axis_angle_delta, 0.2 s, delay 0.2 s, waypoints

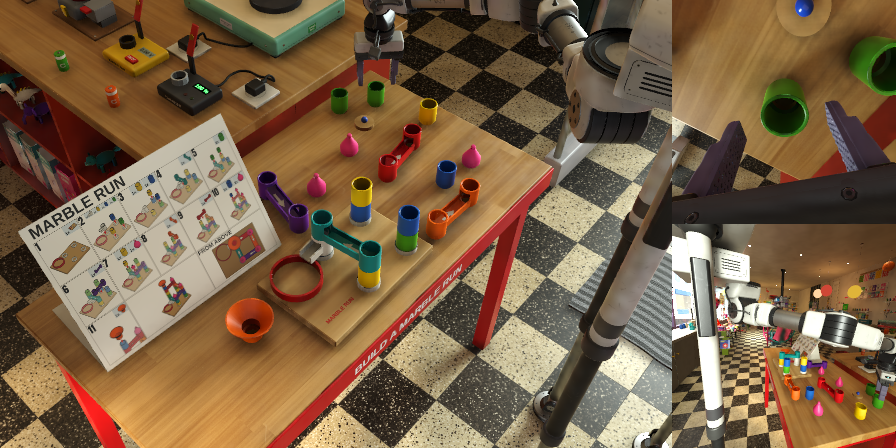R 781 -320 75, 0 0 -100, 85 52 0, 68. Base. Camera 207 993 1145, 31 -59 -74, -89 -46 0

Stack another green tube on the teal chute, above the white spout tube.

position: 0.0 0.0 -4.1; rotation: -0.06 0.76 0.65 0.6
base: 0.0 0.0 0.0
